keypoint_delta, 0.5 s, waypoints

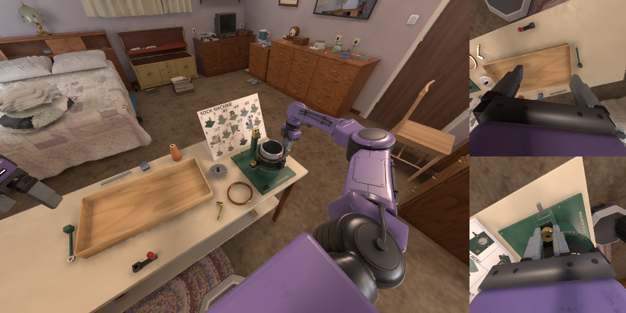R 278 582 622, 0 100 0, 33 0 -95, 23. L -470 334 167, 0 100 0, -100 0 -9, 94. Base. Head -32 47. Camera 1484, 0 73 68, 100 0 0

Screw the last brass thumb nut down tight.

R500500500522500478478501523 L500500500 B500500500
